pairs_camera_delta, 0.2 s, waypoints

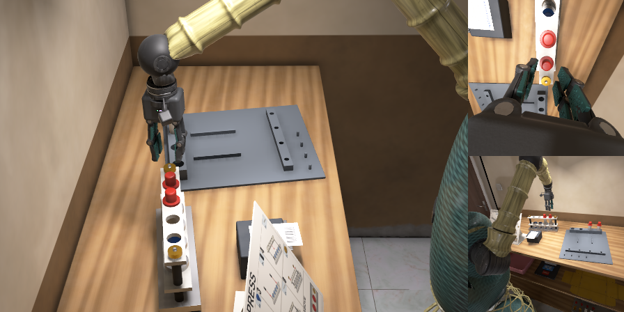R -147 -15 1450, 2 82 57, -99 -6 13, 40. Base. Camera 1088, -2 -81 -59

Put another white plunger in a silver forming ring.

position x=-7 y=-28 z=+51 rotation rx=+0.8 ry=+0.0 rz=-0.1 | base forward=+0 left=+0 turn_left=+0.0
